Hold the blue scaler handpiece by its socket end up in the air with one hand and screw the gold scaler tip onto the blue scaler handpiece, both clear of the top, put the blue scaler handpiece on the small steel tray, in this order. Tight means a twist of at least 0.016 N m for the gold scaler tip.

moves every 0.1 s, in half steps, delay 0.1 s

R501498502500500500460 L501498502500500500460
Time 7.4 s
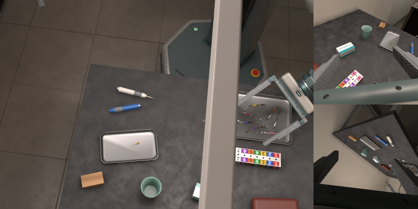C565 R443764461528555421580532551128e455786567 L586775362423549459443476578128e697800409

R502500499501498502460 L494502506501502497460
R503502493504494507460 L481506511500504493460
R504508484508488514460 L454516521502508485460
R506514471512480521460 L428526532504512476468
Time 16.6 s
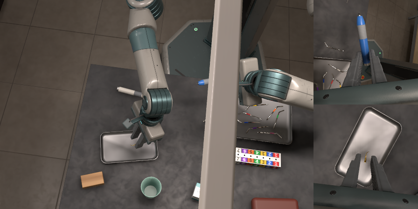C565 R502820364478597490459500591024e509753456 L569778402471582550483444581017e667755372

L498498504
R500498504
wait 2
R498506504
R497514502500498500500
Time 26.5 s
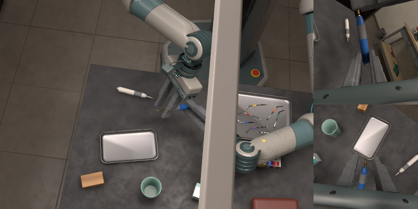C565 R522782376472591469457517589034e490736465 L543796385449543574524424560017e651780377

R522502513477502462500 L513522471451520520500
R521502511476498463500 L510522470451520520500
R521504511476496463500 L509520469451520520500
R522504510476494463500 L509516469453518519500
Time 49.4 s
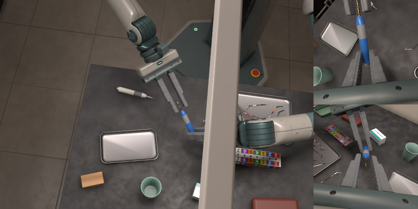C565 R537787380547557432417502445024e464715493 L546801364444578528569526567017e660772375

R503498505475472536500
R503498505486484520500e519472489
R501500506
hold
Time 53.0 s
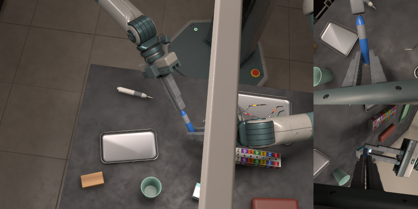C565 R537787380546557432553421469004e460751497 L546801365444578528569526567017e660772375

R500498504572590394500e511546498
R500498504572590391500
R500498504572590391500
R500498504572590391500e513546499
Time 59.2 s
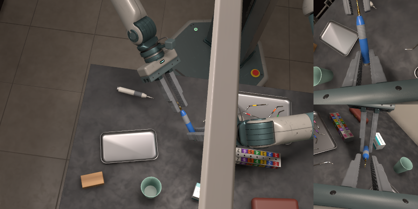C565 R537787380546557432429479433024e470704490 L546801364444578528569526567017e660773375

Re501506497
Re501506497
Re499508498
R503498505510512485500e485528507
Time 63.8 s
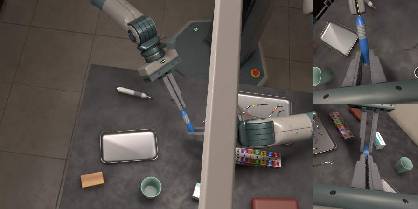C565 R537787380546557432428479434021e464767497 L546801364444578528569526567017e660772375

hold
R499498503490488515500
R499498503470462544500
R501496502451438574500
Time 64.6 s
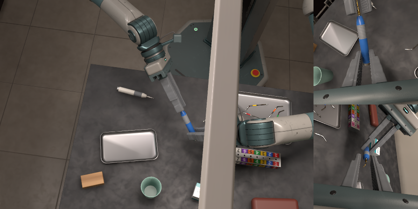C565 R537787380546557432483431430024e462762497 L546801364444578528569526567017e660772375

R500498504427410607500e490452499
R500496504427410607500
R499496503427410607500
R499498503427410607500
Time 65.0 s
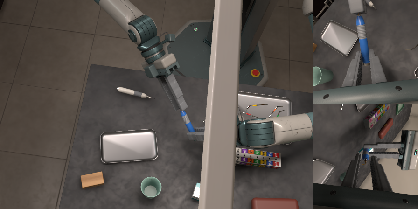C565 R537787380546557432553421470024e460754497 L546801364444578528569526567017e660772375

R499498503428410606500e497452495
R499498503428410606500
R500496504428410609500
R500498504428410609500e500448493
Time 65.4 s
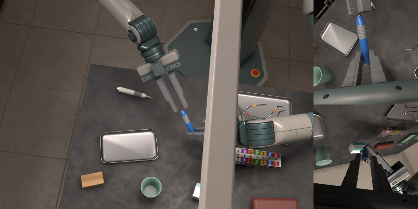C565 R537787380546557432589471536024e459745497 L546801364444578528569526567017e660772375

R500498504428410609500
R502498503428410606500
R502496503428410606500e505450492
R502496503428410606500
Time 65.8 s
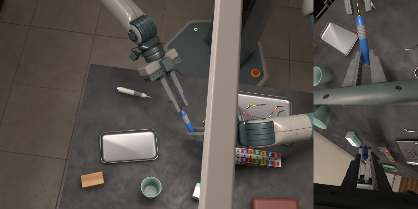C565 R537787380546557432559538572024e459738496 L546801364444578528569526567017e660773375

R500498504428410609500
R499498503428410609500
R499498503428410609500
R499498503428410606500
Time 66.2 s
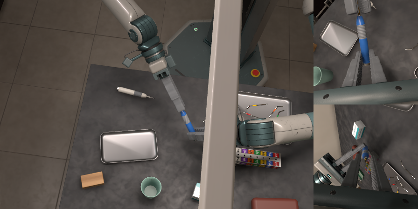C565 R537787380546557432499577564024e460732495 L546801364444578528569526567017e660773375

R500498504428410606500e511452491
R500498504427410607500
R500498504428410609500
R502498503428410609500
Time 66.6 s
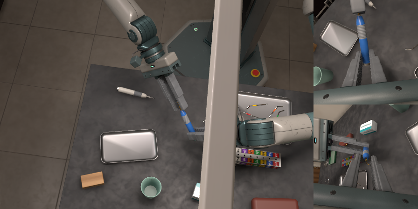C565 R537787380547557432434573516024e461725494 L546801364444578528569526567017e660772375

R502498503428410609500
R500498504432416601500
R500498504441426589500
R500498504449438575500e523458484
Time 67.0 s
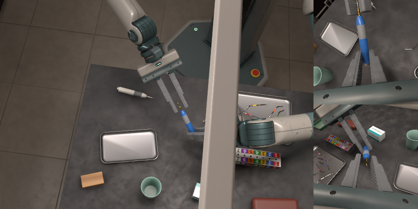C565 R537787380546557432412522458024e464717493 L546801364444578528569526567017e660772375

R503498505458446565500e538432477
R503498505468460547500e542430477
hold
hold
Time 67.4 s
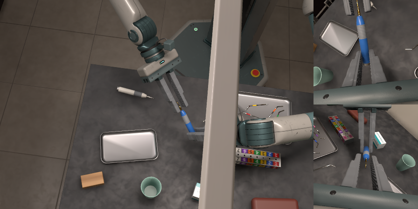C565 R537787379547557432426483435024e468708491 L546801364444578528569526567017e660772375

hold
R501500506
hold
hold
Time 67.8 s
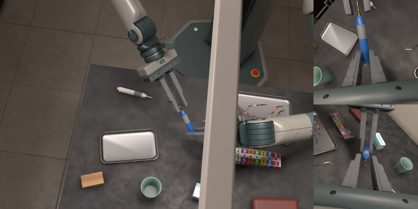C565 R537787380547557432429479433024e470705490 L546801364444578528569526567017e660772375

R503500505500500500476
hold
hold
hold
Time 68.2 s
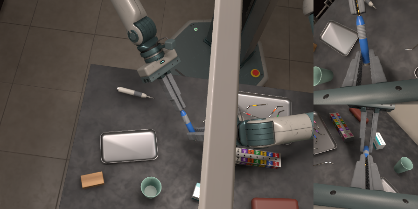C565 R537787379547557433429479433004e470704489 L546801364444578528569526568017e660772375

R503498505502502499500e498508501
R503498505516522476500e483534506
R504498507537546445500e463574515
R504500507554568419500e457590519
R501500506562582402500
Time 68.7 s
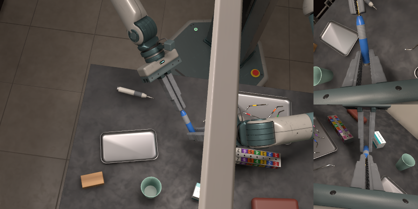C565 R537787379546558433422491439004e468708490 L546801364444578528569526568017e660772375

R503498505566586397500
R503498505570588395500e478564511
R503498505571588392500
R503498505571588392500e486550508
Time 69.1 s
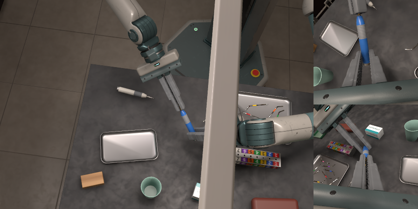C565 R537787380546557432415550484004e463720493 L546801365444578528569526567017e660772375

R503498505569588393500
R503498505570588395500
R503498505570588395500e491550505
R503498505572588394500
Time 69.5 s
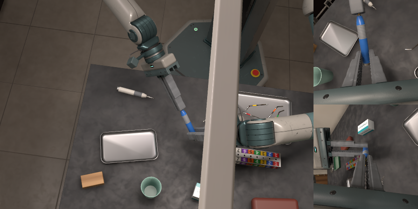C565 R537787380546557432468582548004e460729495 L546801365444578528570526567017e660772375

R502498503569588393500e495550503
R502498503569588393500
R502498503569588393500e496546505
R502498503572588394500
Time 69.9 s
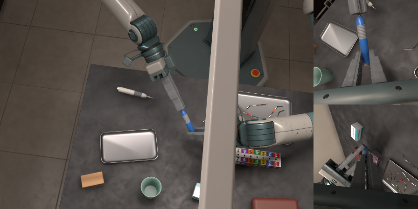C565 R537787380546557432531561573004e460734496 L546801365444578528570526567017e660772375

R502498503572588394500
R502496503572588394500
R502498503569588393500
R500498504569588393500e502550503
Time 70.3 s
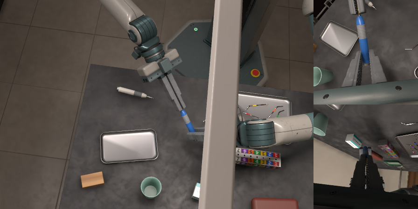C565 R537787380546558432582502557004e459741496 L546801364444578528569526567017e660773375

R500498504570588395500
R500498504572588394500
R502498503572588394500
R502498503572588394500
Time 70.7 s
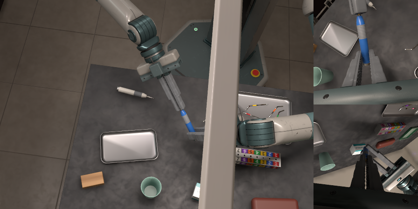C565 R537787380546557432581441505004e460749497 L546801365444578528569526567017e660773375

R502498503570588395500e509548499
R500498504570588395500
R500498504570588395500
R500498504572588394500
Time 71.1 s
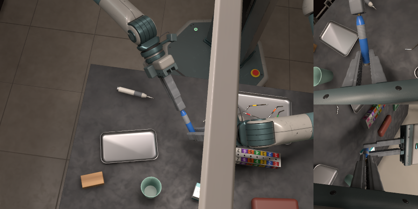C565 R537787380546557432528418450004e461756497 L546801365444578528569526567017e660773375

R500498504572588394500e515548498
R500498504570588395500
R500498504554568419500
R500498504535542449500
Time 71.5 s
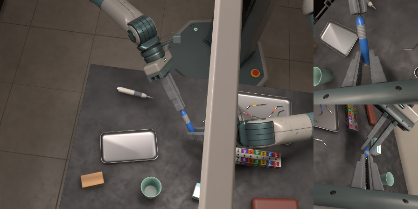C565 R537787380546557432457447426004e463764497 L546801365444578528570526567017e660772375

hold
R500498504507508491520
hold
hold
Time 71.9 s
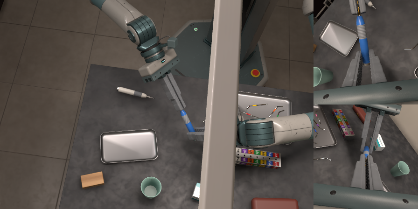C565 R537787380546557432435470430021e464767497 L546801364444578528569526567017e660772375

hold
R501498502498498501500
R501498502482478525500
R501498502461452556500e492470498
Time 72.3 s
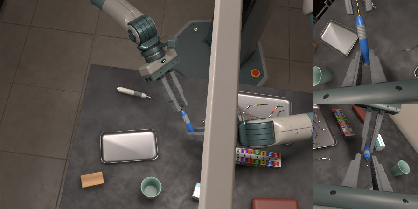C565 R537787380546557432435470430024e464767497 L546801364444578528569526567017e660772375

R499496503443430583500
R499496503433418598500
R499496503430412605500
R499498503428410606500e489450497
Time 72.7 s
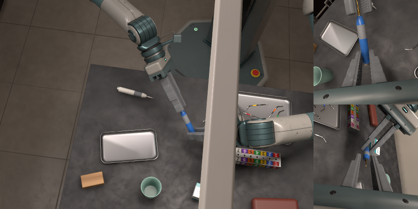C565 R537787380546557432481432430024e462762497 L546801364444578528569526567017e660772375

R499498503428410606500
R499496503427412604500
R500496504444432582500
R500498504465458551500
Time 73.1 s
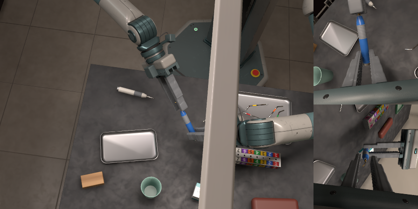C565 R537787380546557432551420468024e460755497 L546801364444578528569526567017e660773375

hold
hold
hold
hold
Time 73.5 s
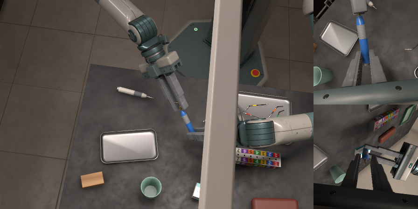C565 R537787380546557432566427483024e460752497 L546801364444578528569526567017e660773375

R496492509500500500516e496492505
R491484520e489486513
R480472533
R472462547
